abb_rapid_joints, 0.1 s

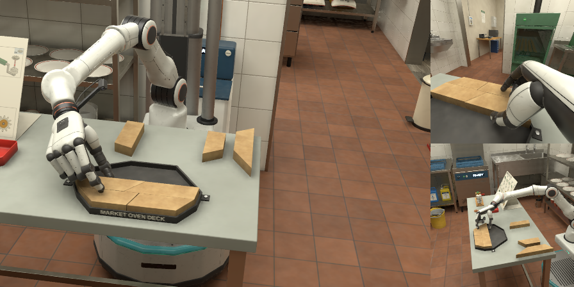R joints 23 33 70 48 57 -57, 840 -94 45, 25 56 -79, 96 -9 25, 42, tips 21 21 177, 22 107 178, 9 62 105, -14 57 94, -30 55 85. Torso joints 247. Base. Camera 1934 143 730, -89 2 -46, -1 100 7
MoveAbsJ [22.6,33.4,69.6,48.3,56.7,-57.2], vmax, fine, tool0;
g_MoveTo 41.8;
Set_thumb [21.0,21.4,177.1];
Set_index [21.5,107.4,178.1];
Set_middle [8.8,61.5,105.3];
Set_ring [-14.0,56.8,93.5];
Set_little [-29.9,55.0,84.6];
Set_torso [247.0];
Set_base [0.0,0.0,0.0];

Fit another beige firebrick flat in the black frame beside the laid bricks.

MoveAbsJ [22.2,31.2,69.9,46.7,56.0,-53.7], vmax, fine, tool0;
g_MoveTo 35.4;
Set_thumb [21.0,27.2,176.0];
Set_index [21.4,107.6,178.2];
Set_middle [8.8,61.7,105.0];
Set_ring [-14.1,56.2,92.8];
Set_little [-29.9,55.2,84.4];
Set_base [0.0,0.1,0.0];
